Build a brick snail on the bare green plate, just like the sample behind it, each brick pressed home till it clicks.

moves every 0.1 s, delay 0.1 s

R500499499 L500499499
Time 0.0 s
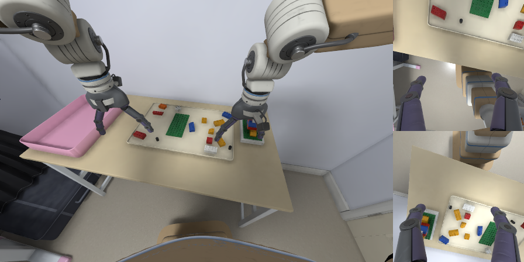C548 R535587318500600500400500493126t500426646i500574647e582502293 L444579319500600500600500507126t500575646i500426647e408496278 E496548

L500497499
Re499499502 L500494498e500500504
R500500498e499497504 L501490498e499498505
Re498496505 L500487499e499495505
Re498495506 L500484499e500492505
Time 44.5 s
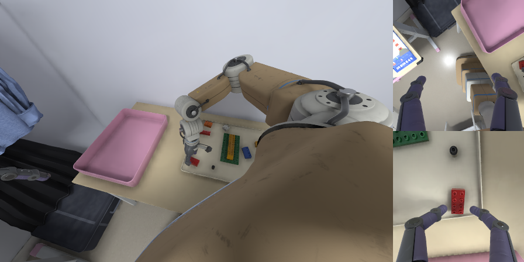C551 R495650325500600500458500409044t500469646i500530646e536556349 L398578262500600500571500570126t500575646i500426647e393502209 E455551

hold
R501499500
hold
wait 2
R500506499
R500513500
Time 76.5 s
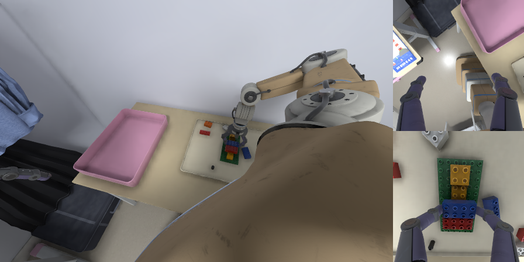C551 R549652346500600500597499474056t500465645i500538645e590549338 L397578263500600499571500570126t500575646i500426647e393502209 E455551

hold
hold
R499499499
R498499500
R499500500
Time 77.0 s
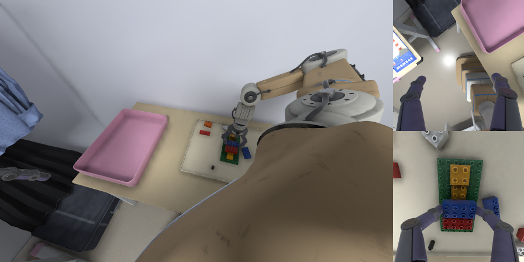C551 R549652346501600500597499474056t500465645i500538645e590549338 L397578263500600500571500570126t500575646i500426647e393503209 E455551

R500501499
R500503498
R500506498
R501509499
R501510499
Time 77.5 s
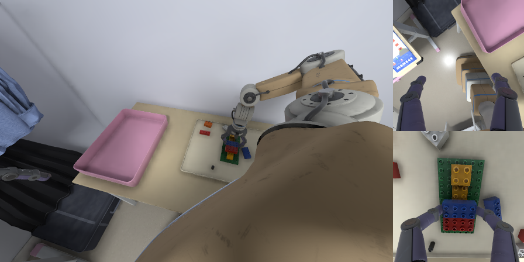C551 R549654347500600500596500474056t500465645i500538645e590550339 L397578263500600500571500570126t500575646i500426647e393503210 E455551

R501509498
hold
hold
R501503499t500523494i500464490
R501498499t500508499i500487499
R501497499t500499500i500501500
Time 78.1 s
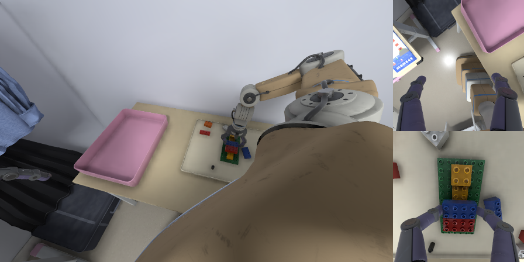C551 R549653347501600500596499474057t500464645i500538645e590549339 L397579263500600500571500570126t500575646i500426647e393503210 E455551

R500496498t500497500i500503500
R501489498501502500500t500496500i500505500
R503482497501506500500t500491501i500508501
R509482495500515500500t500491501i500506501
R514486493500525500500t500495501
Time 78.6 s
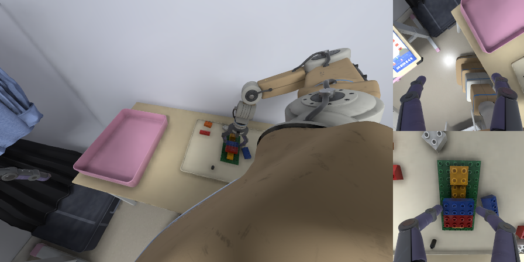C551 R550649346501600500594500467072t500456646i500545646e593546336 L397578262500600500571500570126t500575646i500426647e393502209 E455551

R518492491500532500500
R521496490500536500500
R522499489500538500500
R522501489500539501500
R522504490500538501500e512494487 Le501500502
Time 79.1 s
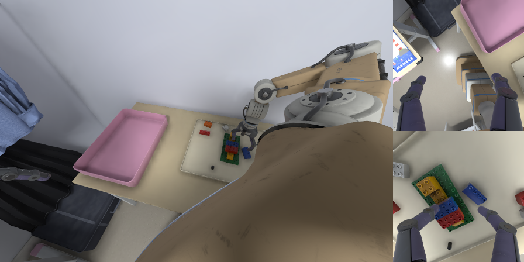C551 R560646341500600500556500417076t500453646i500547646e601540329 L397578263500600500571500570126t500575646i500426647e393503209 E455551

R520506491500535500500
R515508492500527500500
R511508494500519500500
R506504497500510500500
hold
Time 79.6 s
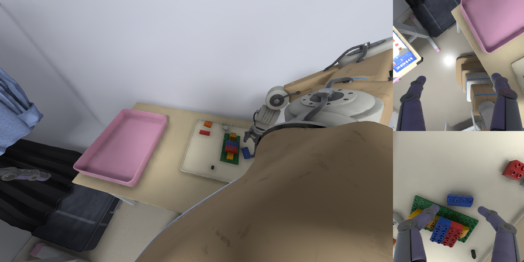C551 R569651338500600500508500400076t500453646i500547646e604539326 L397578263500600500571500570126t500575646i500426647e393502210 E455551

hold
hold
R499506497
R499514496501500500500
R500516497
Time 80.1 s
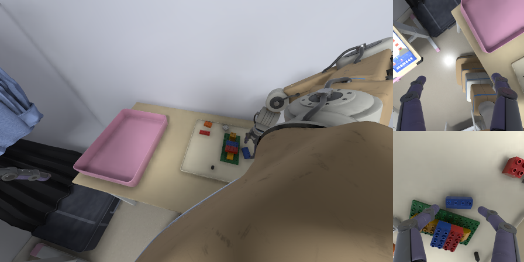C551 R569654337500600500507500400076t500453646i500547646e602541328 L397578263500600500571500570126t500575646i500426647e393502210 E455551

R500513498t500505500i500494501
R500509499
R500504499i500495500
R500501499t500504500i500495500
Rt500504500i500495500
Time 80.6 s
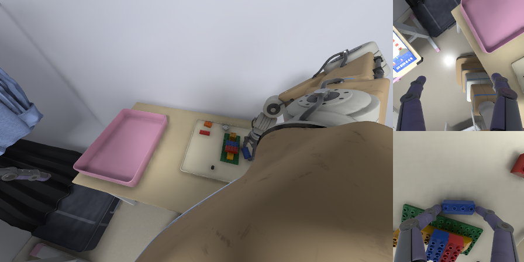C551 R569659337500600500507500400065t500459646i500541647e600543330 L397578263500600500571500570126t500575646i500426647e393502209 E455551

Rt500505500i500495500
Rt500505500i500495500
Rt500511498i500484497
Rt500522494i500467490
R500496499t500532490i500454482
R499487499500499500500t500531490
R497476499500496500500t500532490i500453482
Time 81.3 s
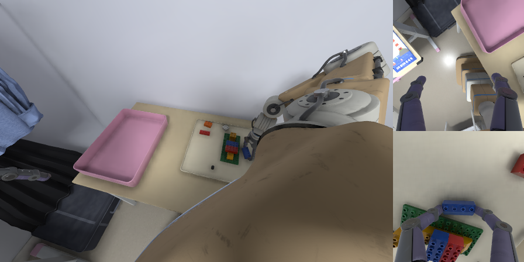C551 R569658337500600500507500400057t500464646i500537646e601542329 L397578263500600500571500570126t500575646i500426647e393502209 E455551

R491468499500485500500
R484465499500474500500
R480471500500467499500
R478480501499463499500
R476487501499462500500
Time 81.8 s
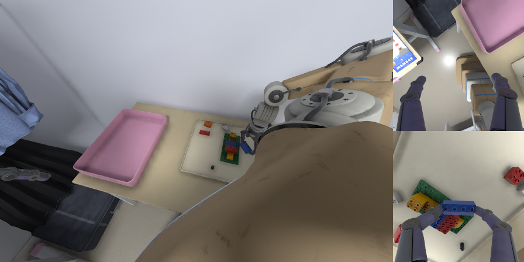C551 R562643338500600501546500411056t500464646i500537646e602539328 L397578263500600500571500570126t500575646i500426647e393502210 E455551

R476492501500462500500
R477496501500463500500
R479500500500465500500
R483504500500471500500
R487507500500479500500
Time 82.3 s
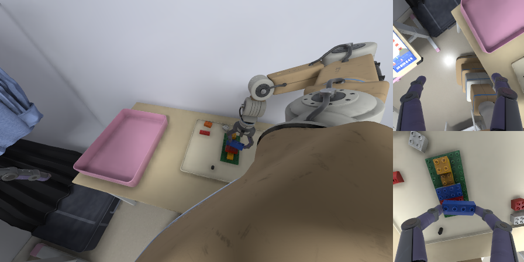C551 R550641339500600500592500461056t500464646i500537646e595545335 L397578263500600500571500570126t500575646i500426647e393502209 E455551

R494508499500489500500
R499507498
R500504498
R500500499
hold
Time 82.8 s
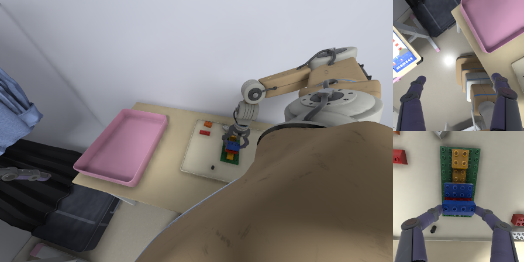C551 R547645339500600500597499475056t500464646i500537646e592547337 L397578263500600500571500570126t500575646i500426647e393502209 E455551

hold
R500501499
R500504499
R500505499
R500503499
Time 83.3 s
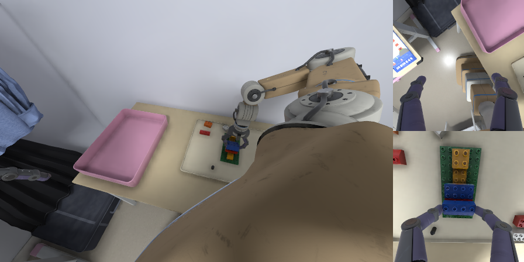C551 R547647339500600500597500474056t500464646i500537646e592547337 L397578263500600500571500570126t500575646i500426647e393502209 E455551

R500502499
R501502499
R501504498
R501507498
R501511497
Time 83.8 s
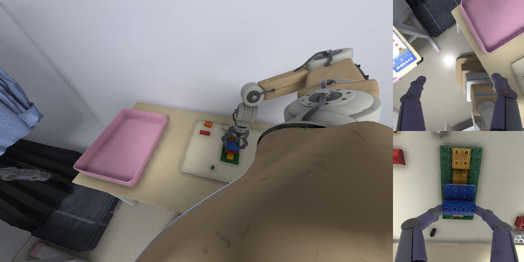C551 R547648340500600500597500474056t500464645i500537646e592548337 L397579263500600500571500570126t500575646i500426647e393502210 E455551

R501514497
R501512497
hold
hold
R502504498t500523494i500463490
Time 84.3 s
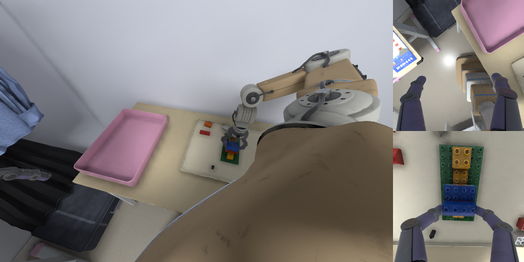C551 R547649340500600500597500474056t500465645i500538645e592548338 L397579263500600500571500570126t500575646i500426647e393503211 E455551

R502498498t500508499i500487499
R501497499t500499500i500501500
R501496499t500498500i500503500
R500490499t500496500i500505500
R497483501t500491500i500509500
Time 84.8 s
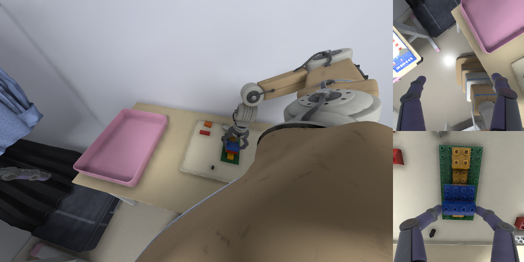C551 R547647339500600500597500474063t500461645i500541646e592547337 L397578263500600500571500570126t500575646i500426647e393502209 E455551

R487480510
R477482521500499500500t500495501i500504501e482501513
R468491531
R461499537i500499500
R458506538501499500500i500499500
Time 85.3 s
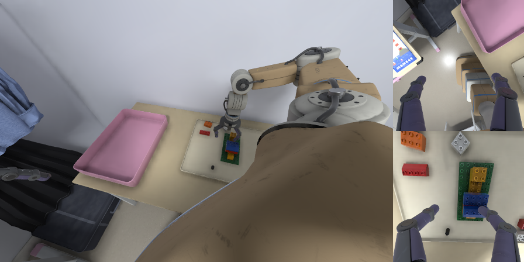C551 R534641353500600499597500475077t500453646i500547647e581549344 L397579263500600500571500570126t500575646i500426647e393502209 E455551

R459510538
R462513535501499500500
R465515532
R474515524
R484512515
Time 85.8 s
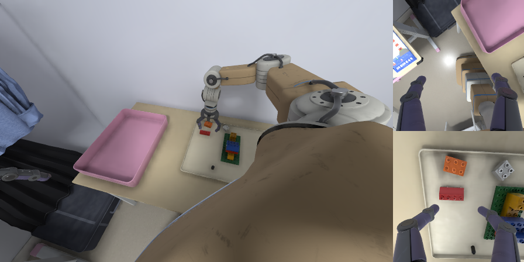C551 R515649371500600499597499476077t500453646i500547647e558556349 L398579262500600500571500570126t500575646i500426647e393502209 E455551

R493507507
hold
hold
hold
R501506498
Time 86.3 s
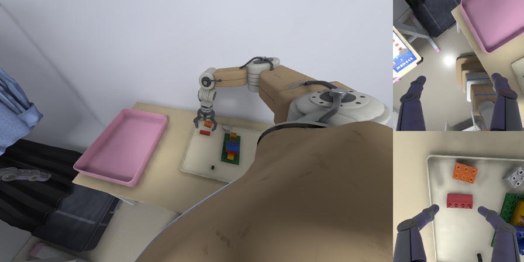C551 R513651373500600500597500476077t500453646i500547647e554557350 L398578262500600500571500570126t500575646i500426647e393502209 E455551

R502513497500501500500
R502515497
R501513498t500504500i500495500
R500509498
R500503499i500495500
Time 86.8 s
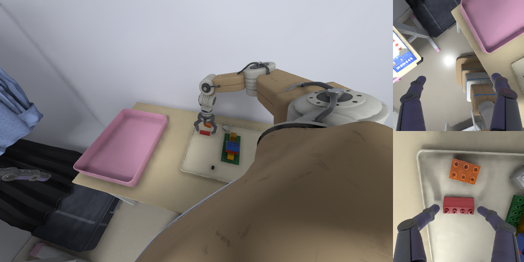C551 R513658372500600500597500476071t500456646i500544647e553561349 L398578262500600500571500570126t500575646i500426647e393502209 E455551

Rt500504500i500495500
Rt500504500i500495500
Rt500504500i500495500
Rt500505500i500495500
Rt500501500i500499500
Rt500512498i500483497
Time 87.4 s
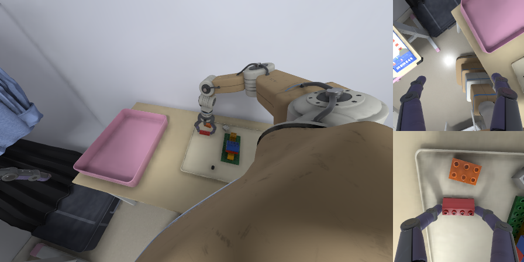C551 R513659373500600500597500476061t500461646i500538647e553561349 L398578262500600500571500570126t500575646i500426647e393502209 E455551

R501497498t500523494i500466490
R505491495t500532490i500454482
R510483491i500456483
R522477482t500532490i500454482e529484500
R534473473500501500500
R543473466
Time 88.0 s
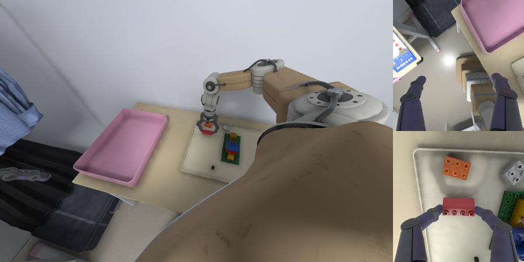C551 R521652367500600500597500475056t500463646i500537646e567555348 L398579262500600500571500570126t500575646i500426647e393502209 E455551

R546475464
R546478464
R545481466
R536488472
R527495478
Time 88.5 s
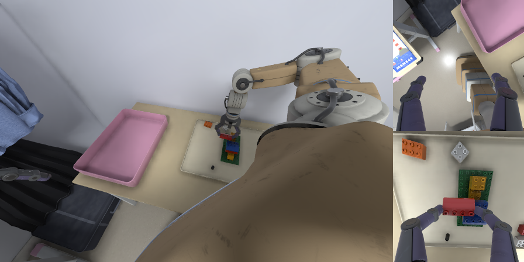C551 R544640350500600501597500475056t500463646i500537646e591546337 L397579262500600500571500570126t500575646i500426647e393503209 E455551

R514502488
R505506496
hold
R500501499
hold
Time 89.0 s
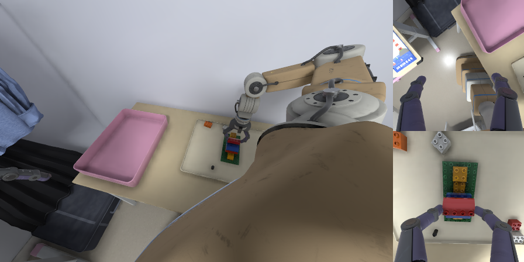C551 R549642346500600500597500475056t500463646i500537646e594545336 L397579263500600500571500570126t500575646i500426647e393503209 E455551

hold
R500502499
R501506499500500499500
R501508498
R500508498500500500500
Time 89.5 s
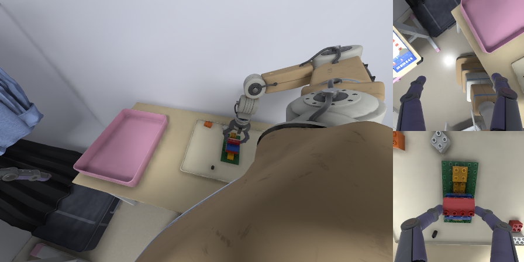C551 R549644346501600499597499475056t500463646i500537646e593546336 L397579263500600500571500570126t500575646i500426647e393503209 E455551

R499506498
R500504498
R500502498
R500501498
R500504498
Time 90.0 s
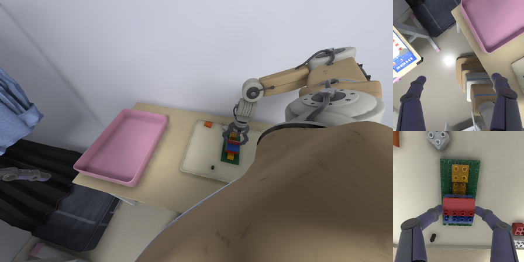C551 R549647345501600500597499475056t500464645i500537646e592547337 L397579263500600500571500570126t500575646i500426647e393503210 E455551

R501508499
R501512499
R501514500
R502512499
R502512499
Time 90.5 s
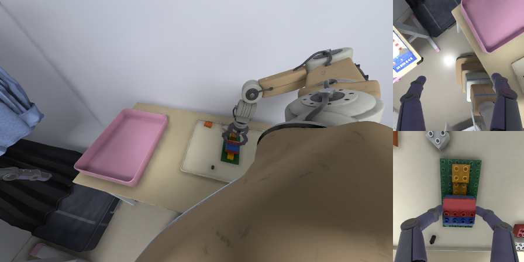C551 R549649347500600500597500475056t500465645i500538645e592548338 L397579263500600500571500570126t500575646i500426647e393503211 E455551

hold
hold
R502504498t500523494i500463490
R502498498t500508499i500487499
R501497498t500499500i500501500
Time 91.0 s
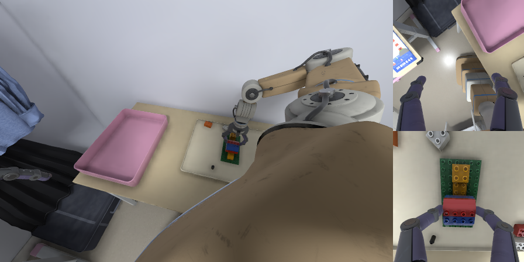C551 R549648346501600500597499475057t500464645i500538645e592547337 L397579263500600500571500570126t500575646i500426647e393503210 E455551

R501496498t500498500i500503500
R500489499t500496500i500505500
R497481502t500500501i500499500
R488479515500502500500t500501500
R478484530500504500500i500497501
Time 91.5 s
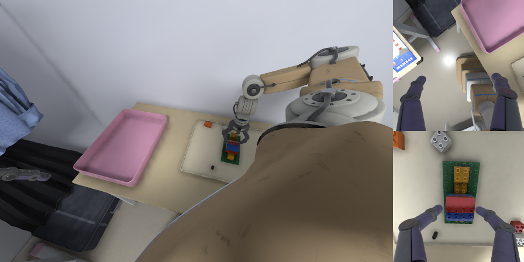C551 R547642349500600500596500474062t500461645i500540646e591546338 L397579263500600500571500570126t500575646i500426647e393503210 E455551

R470492541500505500500t500500501i500498501
R466500547501506500500t500499501e459510522
R464506549501507500500
R465509550501507500500
R467513546501506500500
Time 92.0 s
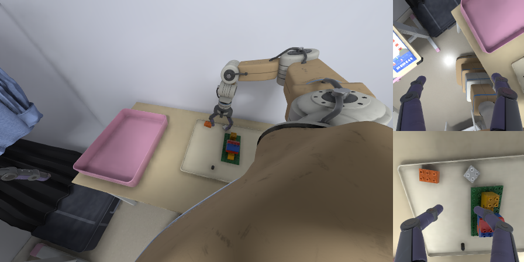C551 R529643374500600498593499463061t500461646i500539646e569551348 L397578262500600500571500570126t500575646i500426647e393502209 E455551

R470514542502505500500
R478514531502504500500
R485513520
R494508510502501500500
hold
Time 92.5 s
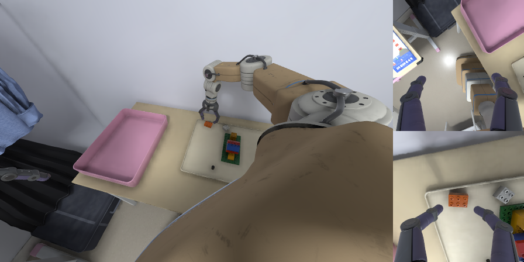C551 R519651389500600499590500457061t500461646i500539646e547557350 L398578262500600500571500570126t500575646i500426647e393502209 E455551

hold
R500498498
R500499498
R501505497501501499500
R502512497
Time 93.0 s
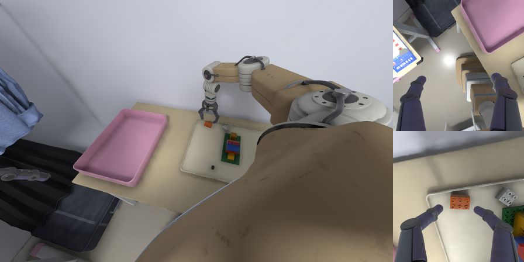C551 R519652389500600500590500456061t500461646i500539646e547558350 L398578262500600500571500570126t500575646i500426647e393502209 E455551

R502514497500501500500
R501513498t500505500i500495500
R500509498
R499504498t500505500i500495500
R500500498t500505500i500495500
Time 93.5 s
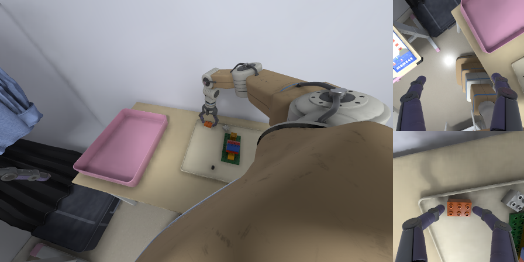C551 R519659389500600500590500455052t500466646i500534647e543562348 L398578262500600500571500570126t500575646i500426647e393502209 E455551

Rt500505500i500495500
R501498497t500505500i500495500
Rt500505500i500495500
Rt500506498i500491498
Rt500518494i500474492
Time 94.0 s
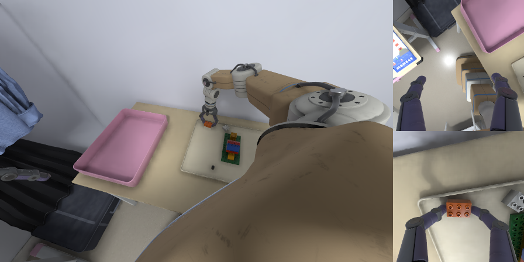C551 R519659389500600500590500455044t500470646i500531647e543562348 L398578262500600500571500570126t500575646i500426647e393502209 E455551

Rt500528489i500460482
Rt500530488i500457480
Rt500530488i500456479
R501498497
hold
R500497497
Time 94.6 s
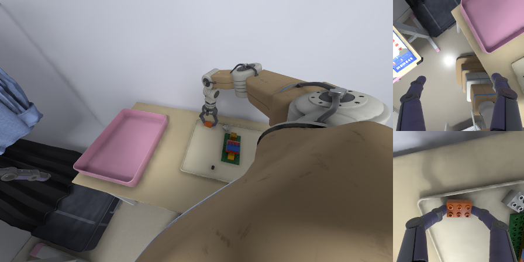C551 R520659389500600500589500455040t500472645i500529646e544562348 L398578262500600500571500570126t500575646i500426647e393502209 E455551

hold
hold
R505491495500504500500
R510483490500511500500
R519480484500521500500
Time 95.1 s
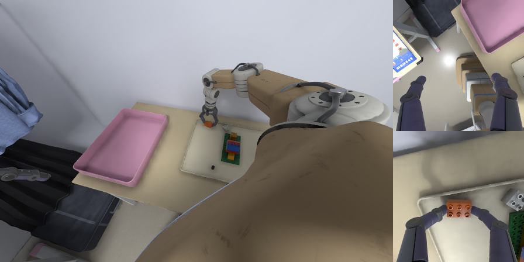C551 R521656388500600500587500451040t500472645i500529646e550560349 L398578262500600500571500570126t500575646i500426647e393502209 E455551

R527480479500529500500
R532480475500535500500
R535482473499539500500
R535484473499540500500
R534485473499539501500
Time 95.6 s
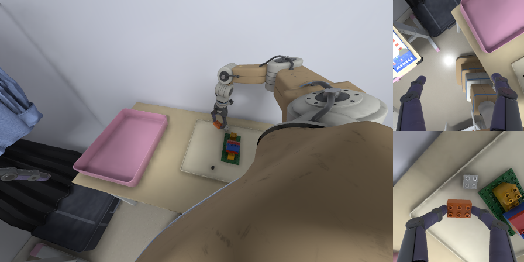C551 R536647376500600501543500410040t500472645i500529646e576554345 L398578262500600500571500570126t500575646i500426647e393502209 E455551

R534487474499538501500
R534490474499537500500
R527495479499531500500
R519500484499522500500
R510504491499512500500
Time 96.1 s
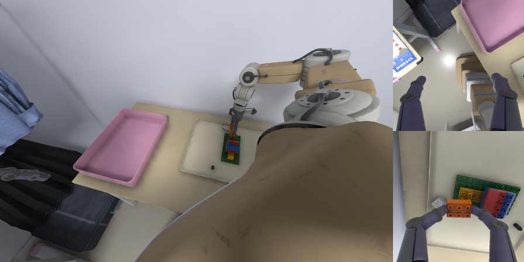C551 R553643365500600500481500402040t500472645i500529646e591547337 L397578262500600500571500570126t500575646i500426647e393502209 E455551

R503506497
R500504499
hold
hold
hold
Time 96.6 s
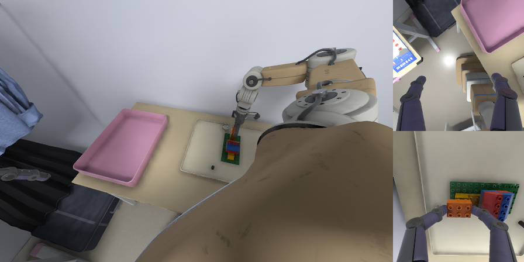C551 R554645363500600500475500403040t500472645i500529646e592547337 L397578262500600500571500570126t500575646i500426647e393502209 E455551

hold
hold
R499499500
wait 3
R501500499
R502502499500500501500
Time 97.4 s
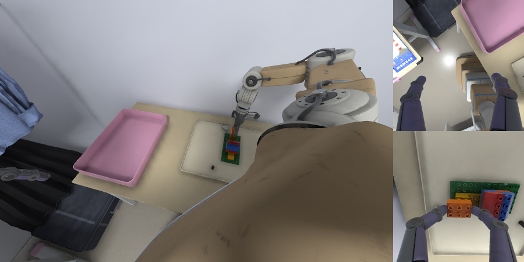C551 R554645364500600500475500403040t500472645i500529646e591547337 L397578262500600500571500570126t500575646i500426647e393502209 E455551

R501503499
R500503499
R500502499
R500501498
R500503498
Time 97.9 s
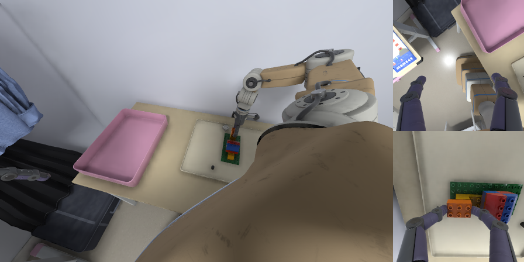C551 R554647364499600499475499403040t500472645i500529646e591548337 L397578262500600500571500570126t500575646i500426647e393502209 E455551

R500506499
R500509499
R500510498
R500510498
hold
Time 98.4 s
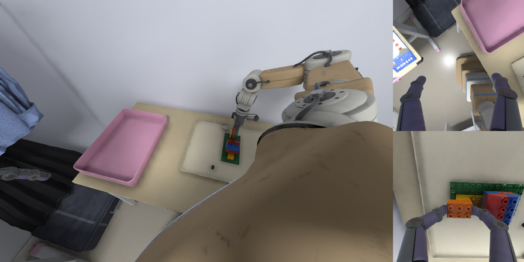C551 R554649365499600500475500403040t500473645i500529645e591549338 L397578263500600500571500570126t500575646i500426647e393502211 E455551

hold
R500503498t500523492i500466488
R500498498t500508498i500487498
R500498498499500500500t500499500i500501500
R500496498t500497500i500502500
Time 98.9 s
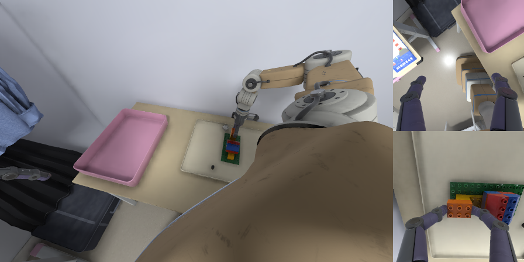C551 R554648364499600499475499403042t500472645i500531646e591548338 L397578263500600499571500570126t500575646i500426647e393502210 E455551

R500490498t500495500i500504500
R499483500501502500500t500500501i500498500
R497481505500508500500t500508499i500488498
R494484511500515500500t500518496i500475494
R490494519500523499500t500499501i500500501
